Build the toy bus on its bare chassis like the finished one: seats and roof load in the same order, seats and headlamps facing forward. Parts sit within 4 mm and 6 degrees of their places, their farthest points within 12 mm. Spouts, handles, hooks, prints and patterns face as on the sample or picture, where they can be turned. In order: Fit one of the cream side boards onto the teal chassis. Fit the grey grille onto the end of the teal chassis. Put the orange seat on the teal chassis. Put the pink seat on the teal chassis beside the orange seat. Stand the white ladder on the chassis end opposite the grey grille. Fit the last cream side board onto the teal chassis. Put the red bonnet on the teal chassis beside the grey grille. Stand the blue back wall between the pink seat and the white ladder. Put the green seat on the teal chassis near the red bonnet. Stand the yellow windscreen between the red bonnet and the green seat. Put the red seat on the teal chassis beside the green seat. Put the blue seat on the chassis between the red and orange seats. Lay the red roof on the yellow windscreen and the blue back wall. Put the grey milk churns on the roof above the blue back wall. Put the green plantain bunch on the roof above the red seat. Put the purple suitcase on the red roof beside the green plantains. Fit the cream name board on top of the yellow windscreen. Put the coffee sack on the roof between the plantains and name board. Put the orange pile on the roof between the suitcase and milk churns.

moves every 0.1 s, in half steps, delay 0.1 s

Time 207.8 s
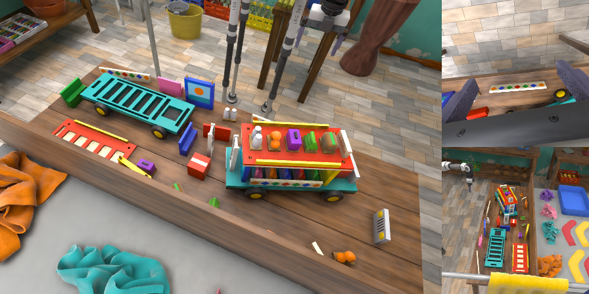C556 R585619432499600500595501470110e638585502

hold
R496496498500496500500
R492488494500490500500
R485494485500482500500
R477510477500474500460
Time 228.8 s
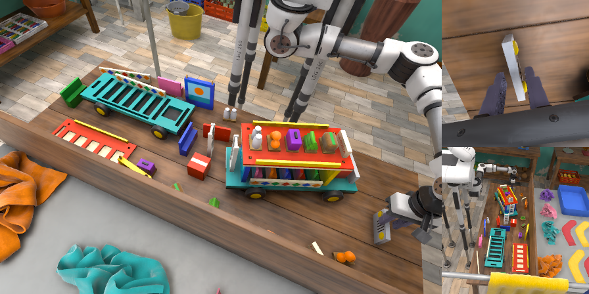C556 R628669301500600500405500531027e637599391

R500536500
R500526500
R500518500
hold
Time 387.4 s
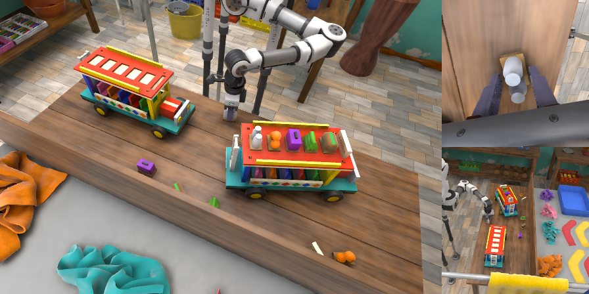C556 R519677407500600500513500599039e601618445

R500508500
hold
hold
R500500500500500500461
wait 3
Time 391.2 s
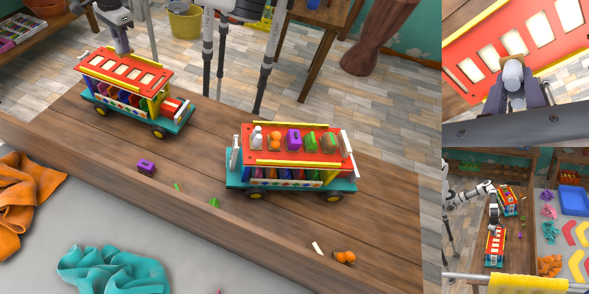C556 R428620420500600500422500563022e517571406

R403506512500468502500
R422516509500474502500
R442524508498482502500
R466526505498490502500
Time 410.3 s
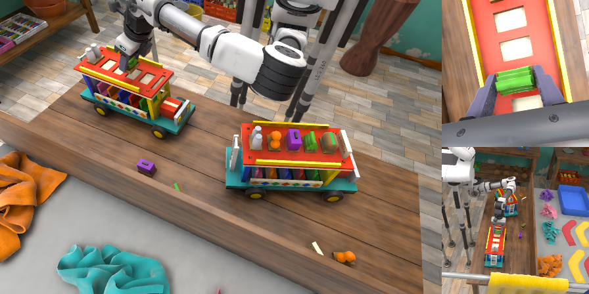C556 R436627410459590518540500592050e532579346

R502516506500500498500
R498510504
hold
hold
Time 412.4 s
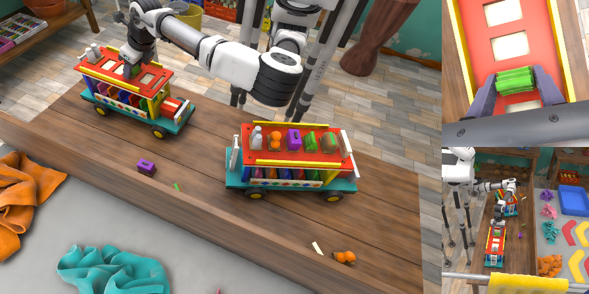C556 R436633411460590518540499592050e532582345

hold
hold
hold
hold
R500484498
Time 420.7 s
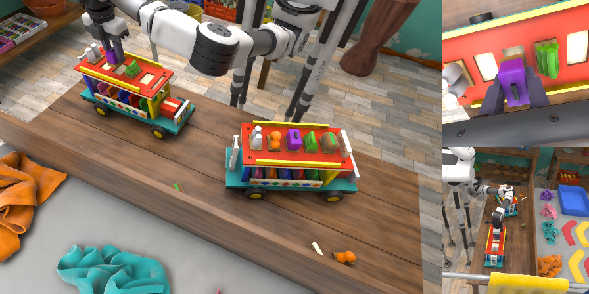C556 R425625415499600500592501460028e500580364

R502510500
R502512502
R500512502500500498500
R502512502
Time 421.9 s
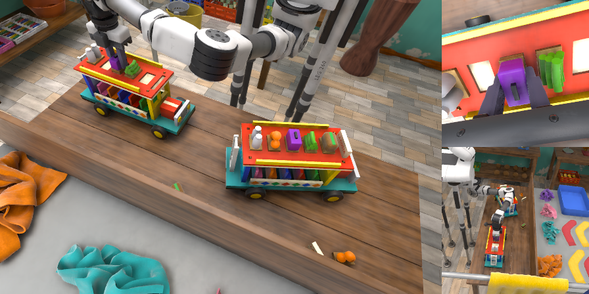C556 R426631416500600500592500460028e500583364

R500510500
R500512500
hold
hold
R500504500500500500510
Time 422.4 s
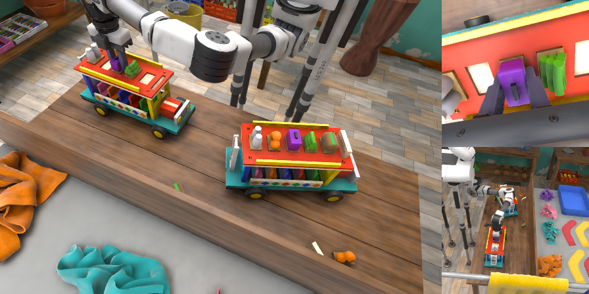C556 R426633416500600501592501460028e500584363

R500502500500500500507
R500500500
hold
hold
hold
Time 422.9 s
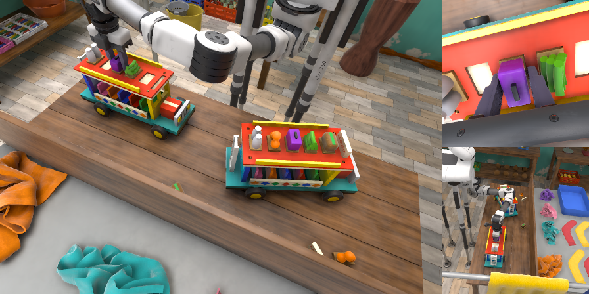C556 R426633416500600501592500460035e500584363

hold
R500482498
R502460498
R506438492
R517426487498498500500
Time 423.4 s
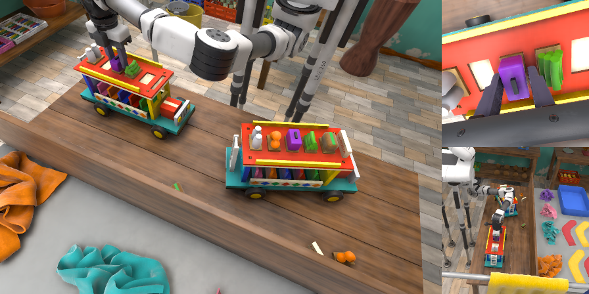C556 R426629416500600501592501460035e500582364

R531436471498494502500
R546456458496492502492
R564480440496490502500
R581496431494488502500
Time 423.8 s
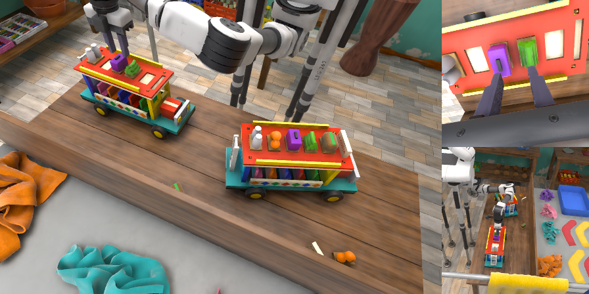C556 R432617410498600499593501463035e507575361

R589502425494486502500e592502446
R589504423492486500500
R589504421492486500500
R589504421492486500500
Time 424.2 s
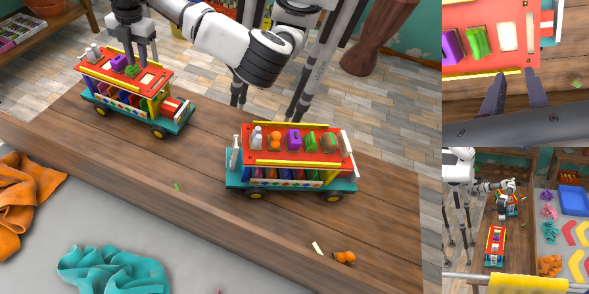C556 R450616395497600494596501472027e526575350

R591504424494486500500
R591504424494486500500
R589502423492486500500
R589502423492486500500
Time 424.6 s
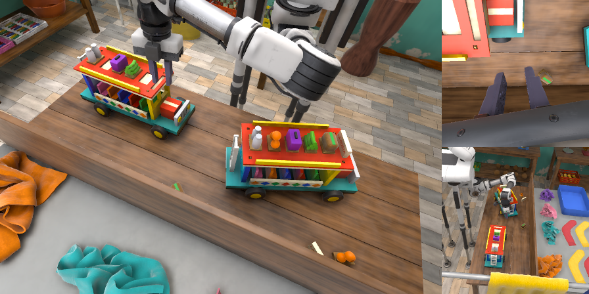C556 R469617379497599489598501482027e549575343

R589502423492486500500
R589504421492486500500e618500511
R591504422492486500500e617488525
R591502424492486500500e611496528
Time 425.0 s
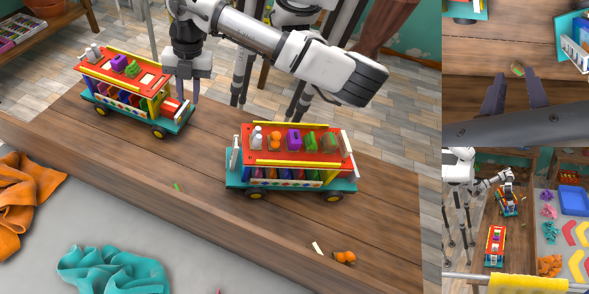C556 R488618362498598483600501492027e573577344

R591502424492486500500e601510530
R589504423492486500500
R591504424492486498500e592500544
R591506424492486498500e586486553
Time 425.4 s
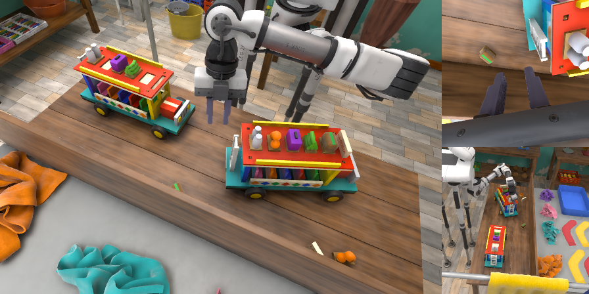C556 R507618346500597477600501502027e596579350

R589512423492486498500e578498549
R587522425492488498500
R587532427492488498500
R587536429492486500500
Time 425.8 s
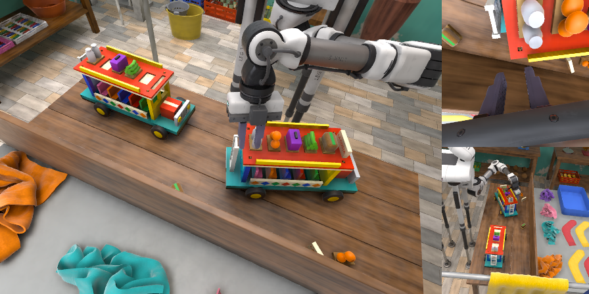C556 R525621330503596472599500512027e612579360

R587538429492486500500
R585540429492486498500
R585540429492488498500
R585540429492488498500
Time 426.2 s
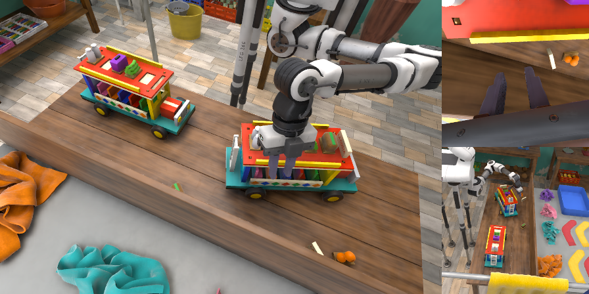C556 R544629315507594467598500522027e623586368

R587540429492486498500
R585540429492486496500e523530519
R583542431492488496500
R577544437494490498500
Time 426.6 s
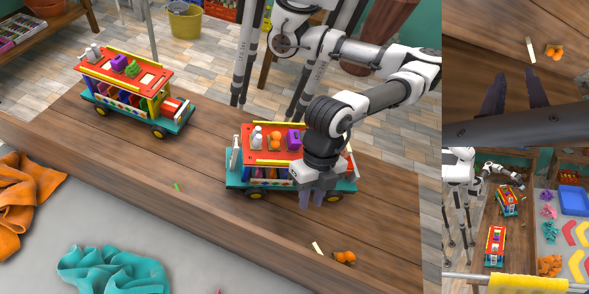C556 R562638300512592463595500531027e629592373

R560546450494492498500
R539550466496494498500
R521542481498496498500
R510528490498498500500
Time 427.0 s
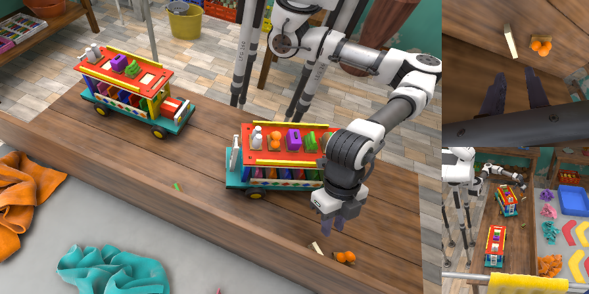C556 R575647289516591461593500537027e631597375

R504514498
hold
hold
hold
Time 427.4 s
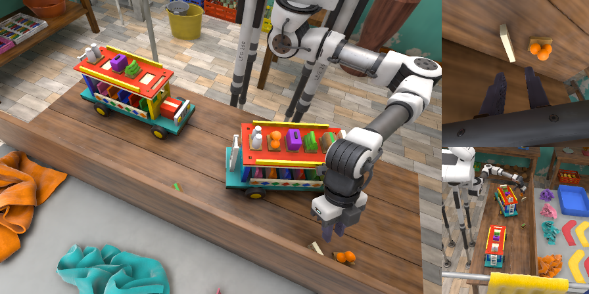C556 R576651288516590460593500538027e632599375

Re498486500
Re496458502
Re490434502
Re486422503
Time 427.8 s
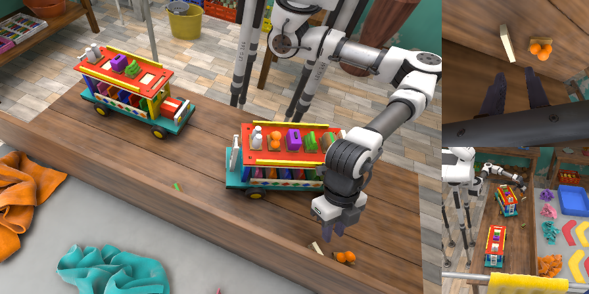C556 R576651288516590460593500538027e631596375

Re480420503
R500498500e476422503
Re472426503
Re468428503
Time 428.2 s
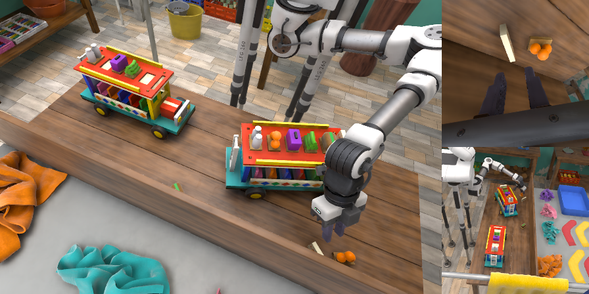C556 R576651288516590460593500538027e628579376

Re468436503
hold
R500500500
hold
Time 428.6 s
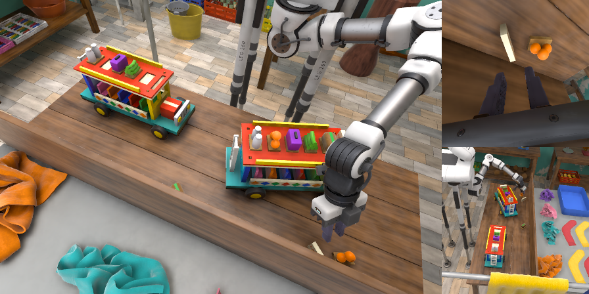C556 R576651288516590460593500538027e622567376

hold
hold
R502486500502494500500e502504500
R502472500506488502500e508516498
R504464500510482504500e508524494
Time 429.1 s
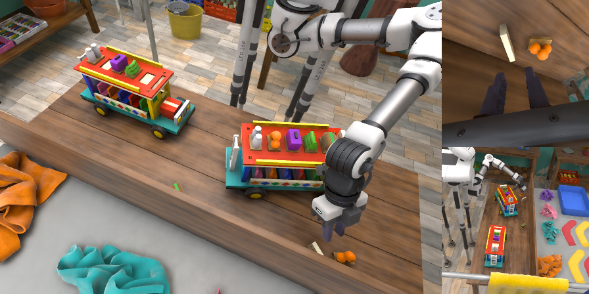C556 R576650288517591461592500539027e622568376

R508464500514474507540e506528488
R506468500516470509540e505538482
R506472500516468511540e501534480
R506476500516466513540
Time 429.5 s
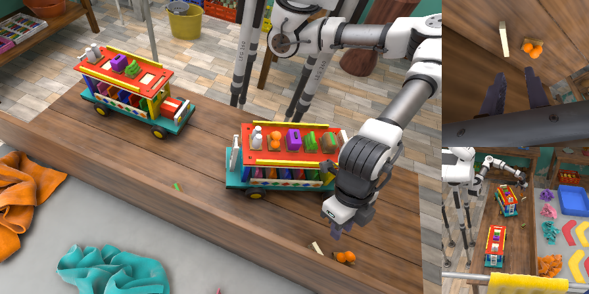C556 R577643288518594472584500554027e624574374

R506476500514466513540
R506476500514466513540
R506476500514466513536
R504476498511468514500
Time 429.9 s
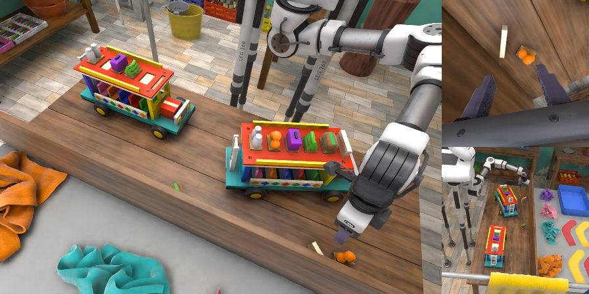C556 R579638288514598487569500573065e622576371

R502478498509468516500
R504478498509466516500
R504478498509466516500
R502480498509466516500
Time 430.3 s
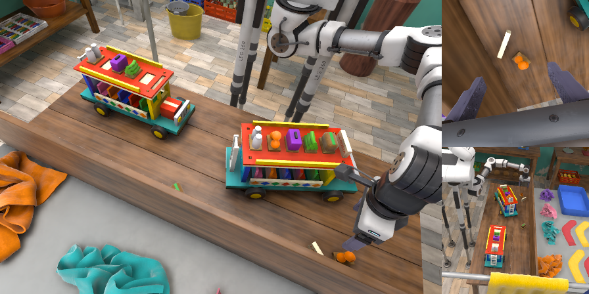C556 R580633288504600497549500587087e621576369

R502484496507468516500
R502488496505468518500
R502494496503466518500
R502506496503466518500
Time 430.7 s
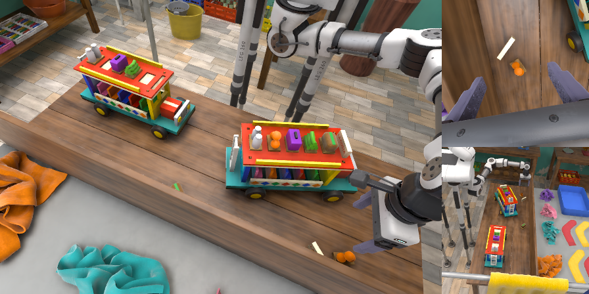C556 R580629287492600502527500596087e621577369

R502520494503468518500
R502542492501468520500
R502562492499466520500
R502582494499466518500
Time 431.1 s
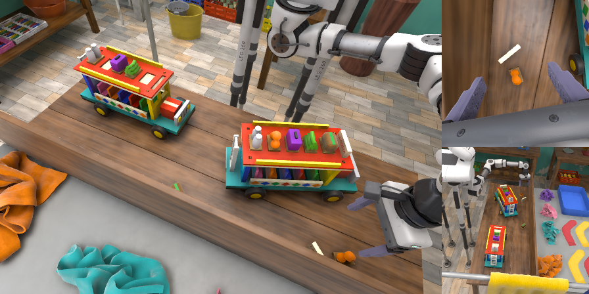C556 R580633286478597501503500600087e625582370

R500590494497468518500
R500590492495468518500
R500586492495470518500
R500576492495474514500e519546519
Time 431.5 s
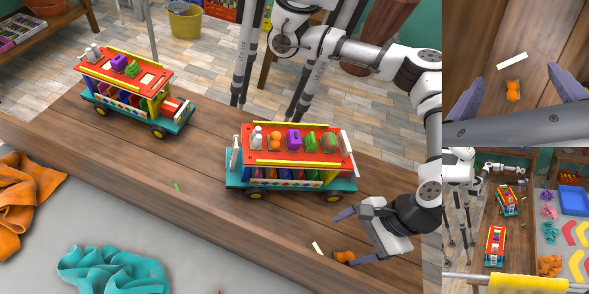C556 R581651284465594492478500598087e631594374

R502564494496480512500e515536517
R500546496496486508500
R502530498498490504500
R500514500
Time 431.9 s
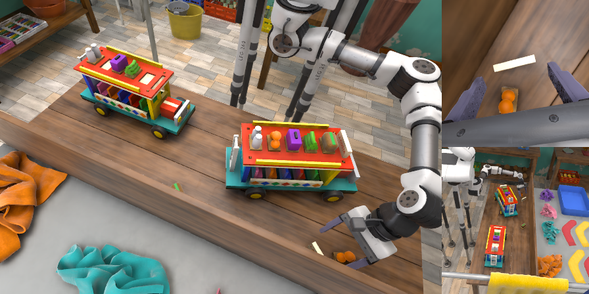C556 R581664283459590484463500593087e634602378

R500504500
hold
hold
R494512498
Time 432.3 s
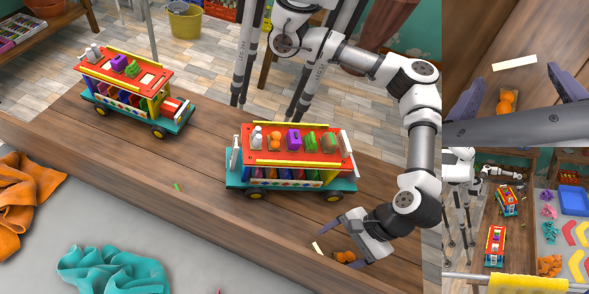C556 R581666283459590483461500592087e634603378

R488524494
R482536491
R480540491
R482536493
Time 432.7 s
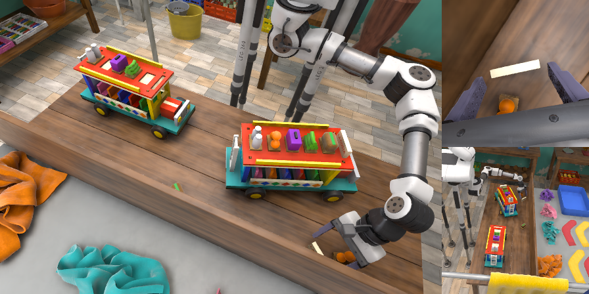C556 R578672281459590483461500592087e633606376

R486530495
R492522496
R494514498
R496506498
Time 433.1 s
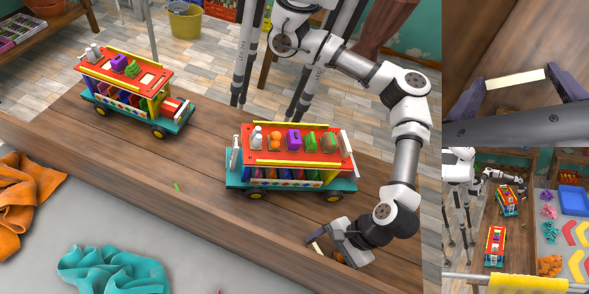C556 R576677280459590483461500592087e632609374

R498502500
hold
R500500500500500500460
R500500500500500500460
R500500500500500500460
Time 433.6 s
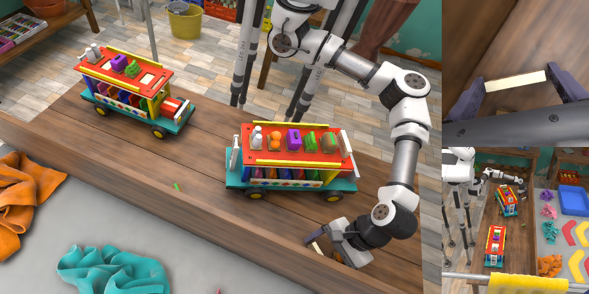C556 R576678280459590483461500592087e631610374

hold
R500500500500500502460
R500500500500500502490
R500500500500500500490
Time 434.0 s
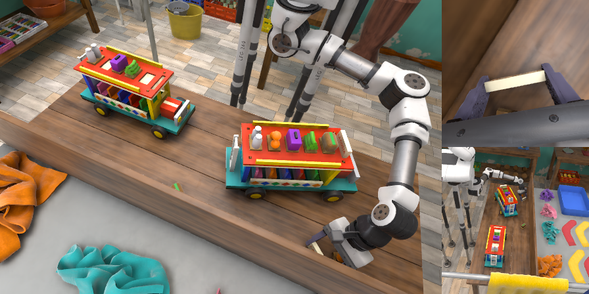C556 R575678280458589483461500592071e631610374

R500500500500500500490
hold
hold
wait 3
R500482502
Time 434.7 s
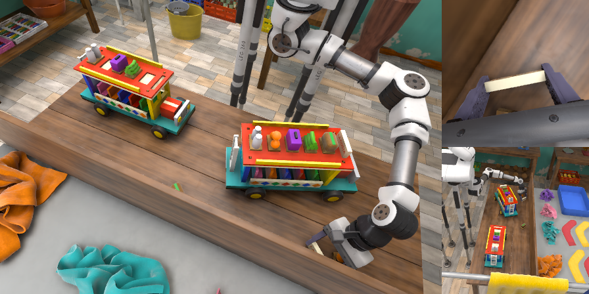C556 R576678280458589483461500592071e631610374

R496462504
R487438514500502498500
R477424523500504500500
R463416537500508500500
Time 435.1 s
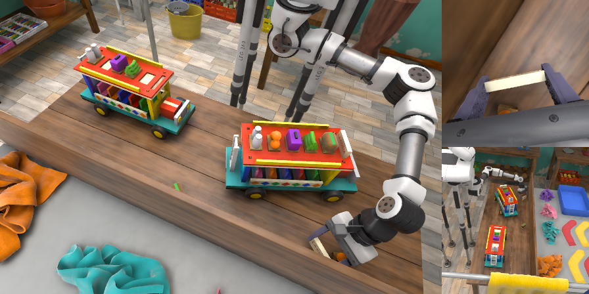C556 R574669282459589483462500593071e632606375

R452416550500510500500
R446416554500510500500
R446416554502510502500
R444418554502512502500
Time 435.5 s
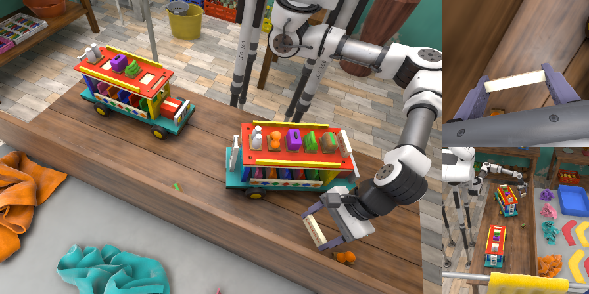C556 R564651292458589485468500595071e634595379

R446418554500512500500
R446418556500512500500
R444416556500510500500
R444418556500510500500
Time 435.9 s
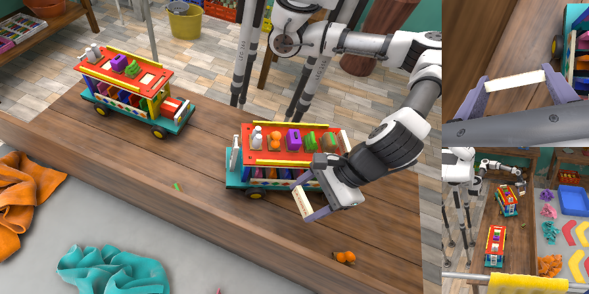C556 R552634304457589489476500597071e634586382

R442422556500512502500
R438430562502512502500
R431440565502514500500
R427452571500514500500e485490485
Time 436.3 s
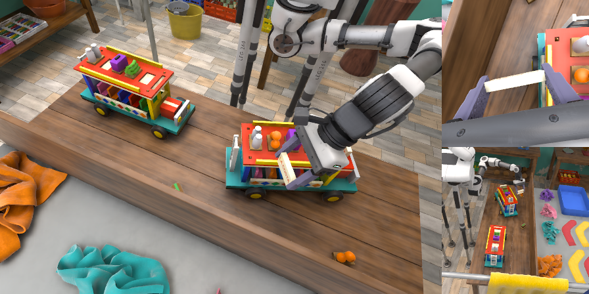C556 R539618317456589493484500599071e632577383

R425464575500514502500e483500479
R423480577500516502500
R419492577500516500500
R419504579500516500500e471500463
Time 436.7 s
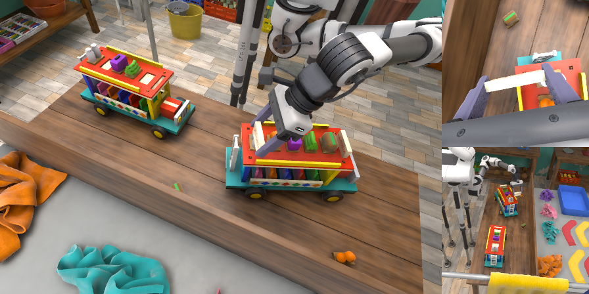C556 R524612333455589497495501600071e628574379

R419508579500516502500e468514453
R419510579500516502500e462506452
R419510579500516500500e452490454
R419510581500516500500e444504444
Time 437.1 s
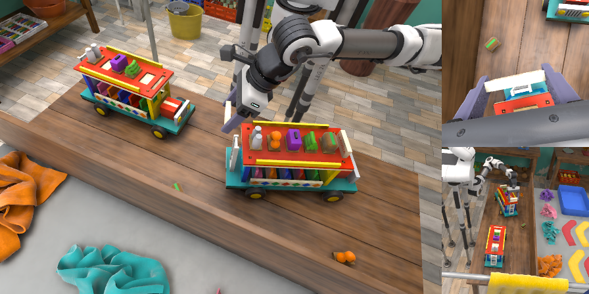C556 R506613350455589502507501600071e621574371

R419510581502516502500e436504443
R421510579502516502500e426506441
R421510579500514500500e416506441
R419510579500514500500e408500446
